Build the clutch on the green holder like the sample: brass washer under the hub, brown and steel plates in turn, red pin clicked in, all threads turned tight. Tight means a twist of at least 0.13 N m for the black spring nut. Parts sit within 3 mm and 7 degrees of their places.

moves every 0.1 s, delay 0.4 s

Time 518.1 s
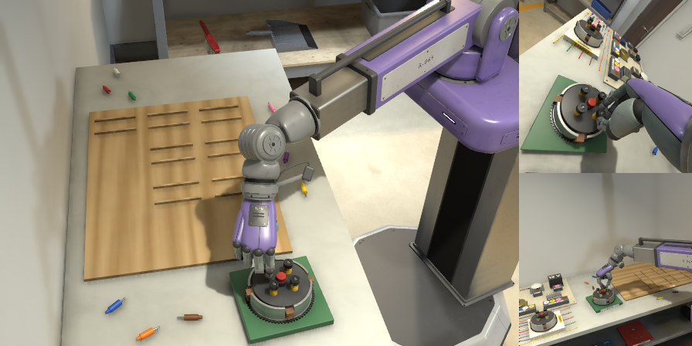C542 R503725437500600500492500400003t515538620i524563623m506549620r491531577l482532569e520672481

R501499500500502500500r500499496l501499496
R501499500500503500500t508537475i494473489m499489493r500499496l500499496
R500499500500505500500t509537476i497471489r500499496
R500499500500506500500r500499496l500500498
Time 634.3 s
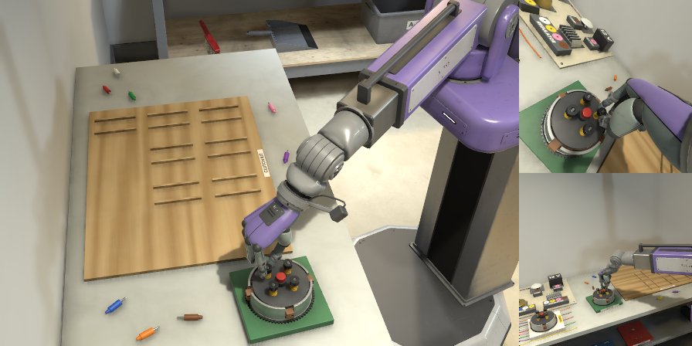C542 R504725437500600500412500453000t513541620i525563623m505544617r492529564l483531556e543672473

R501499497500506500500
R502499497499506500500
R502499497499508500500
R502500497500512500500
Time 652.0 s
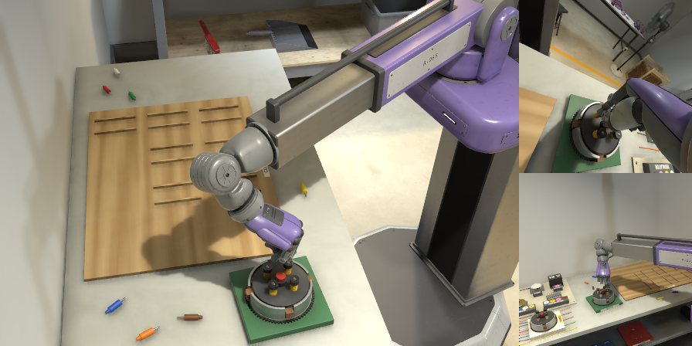C542 R510721440500600500599500485000t514552619i523552620m505539618r492529565l483531557e501669457

R503500500500499500500t499494501i501501500m498509505r499500499l501500500
R508502497500498500500t498486503i501507502m498516506r499500503l500501504
R510502495500498500500t498476503i502513502m499525506r499501510l500500507
Rt498474503i500515502m498524504r500501508l500500508
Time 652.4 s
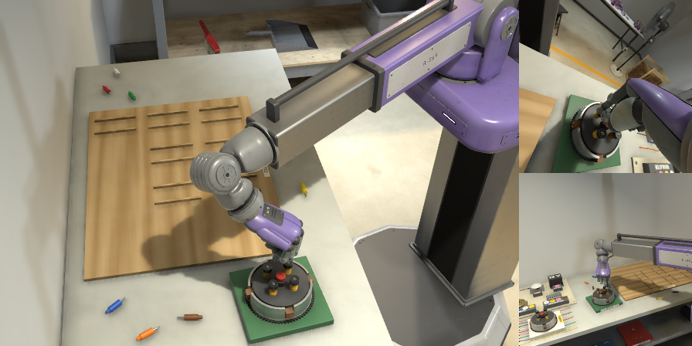C542 R510721440500600500599500485000t515552618i525554621m505541617r492529565l483531558e501669457

R502500500t499484501i499510501m499515501l500500506
Rm501506500r500501503
Rt501498500i498501499r500501503l500500502
Rt501500501i499500500m502501500r499501503l500501502
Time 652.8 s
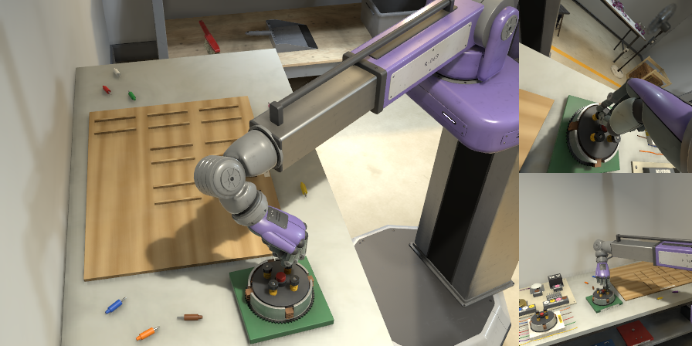C542 R512722439500600500599500487002t515541620i527561622m503555622r492529569l483531560e503670456

Rm502500500r500501503l500501505
Ri499499500
Rr500500501l500501502
Rt500501500m501500500l500500501
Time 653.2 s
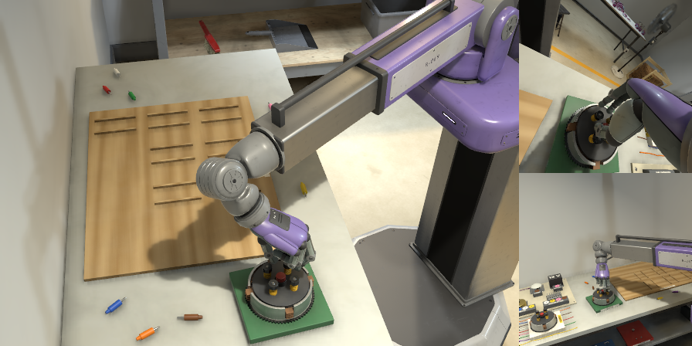C542 R513722438500600500599500488030t514525621i525570623m504569623r492531575l482531566e503670455

Rl500500501
Rl500500501
R501502501
R501505501
R501507501499499500500
R500506502
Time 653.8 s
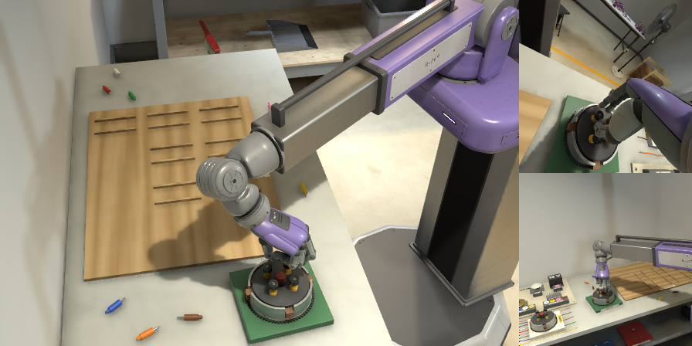C542 R513722438500600500599500487028t515526622i524569623m506569623r491531579l482532570e503670455

R500503502
Rt500499500
R500500501t500498500
hold
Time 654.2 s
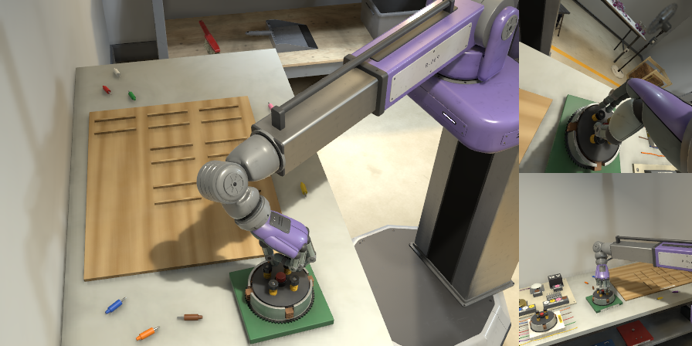C542 R513724438500600500599500488028t515526622i524569623m506569623r491531579l482532570e503672455

hold
Rt499497501
Rt499500501i500497500m500498500
R500499501t499504501i500494500m500495500
Rt499505500i500493500m500495500
Rt500506500i500493499m500495500
Rt500506500i500494499m500495500
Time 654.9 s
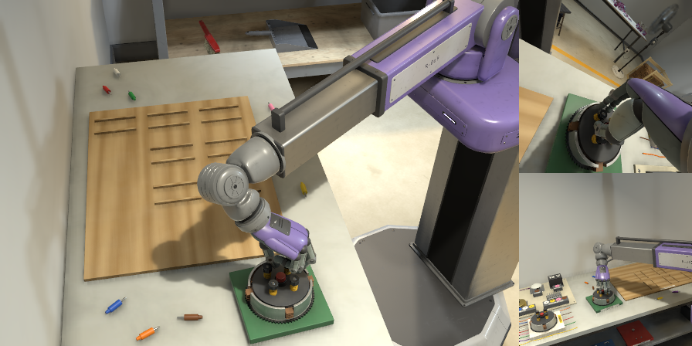C542 R513725438500600499599500488027t516527622i524569623m506569623r491531579l482532570e503673455

Rt500505500i499500500m500495500
Rt500505500i499500500m500495500
Rt500500499m500495500
Rt501508497i499495499m500496498r500500499
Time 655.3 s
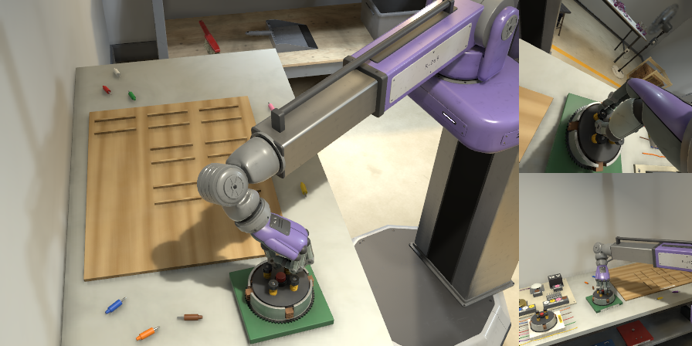C542 R513725438500600499599500488017t515532622i524563623m506564623r491531579l482532570e503673455

Rt503524488i498486496m499489494r500499496l501500497
Rt505533482i497481494m499484491l501499496
Rt505532483r500499496l502499496
R500498502500501500500r500499496l502499496
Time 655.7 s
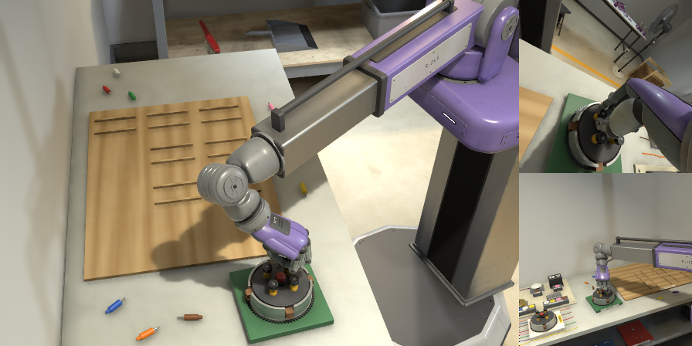C542 R513725438500600499599500488012t515535622i524563623m507559624r491531579l482532570e503673455

R500498502t505535480i497480493m496484491r500499496l501500496
R500498503500502500500t505539476i497478492m495482490r500499496l501499496
R501498502500503500500t507541473i497475491m498481489r500499496l501499496
R502498501500505500500i497469488m501499500r500499496l501500496
R502498501500506500500t507537475i496469488m500494496r500499496
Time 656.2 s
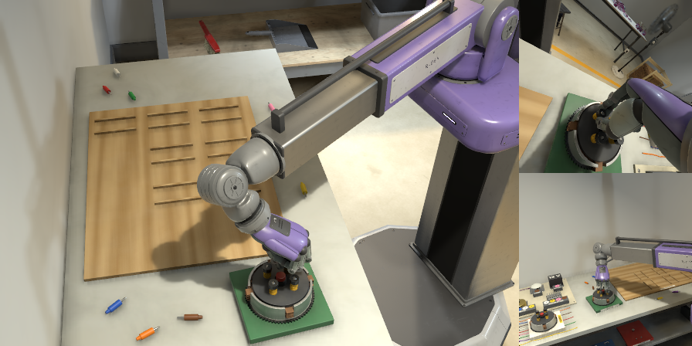C542 R513725438500600499599500488008t516536622i523561623m510557622r491530575l483531565e503673455

R501498502500507500500m500493496r500499496
R501498502500508500500t507537475i494469488m499492495r500500496l500500499
R502498502500509500500
R502498502500510500500
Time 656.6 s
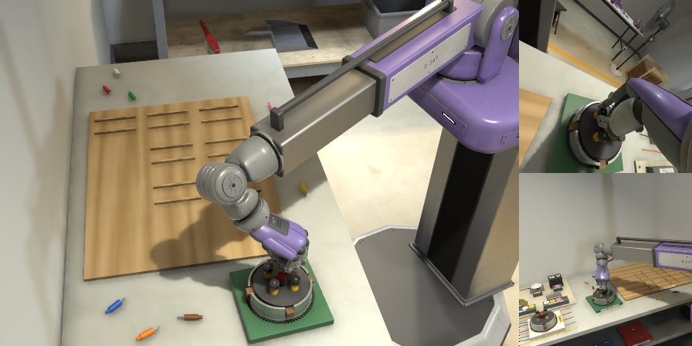C542 R513725438500600500599500485000t515541621i524564623m505544615r492529571l484530560e503673456

R502498502500510500500t507538475r500500497l500501500
R502499502500511500500
R502499502500512500500
R501498502500514500500
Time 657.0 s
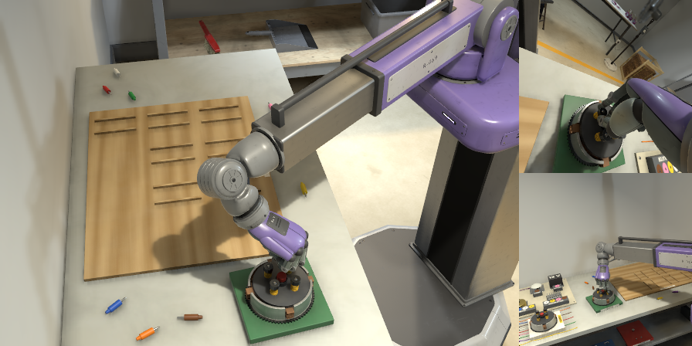C542 R512725438500600500596500473000t515541621i525563623m505543616r492529567l484530557e503673459

R501498502499516500500
R502498502499517500500
R502499503500517500500t509537475i492469487r500500498
R502499502500517500500
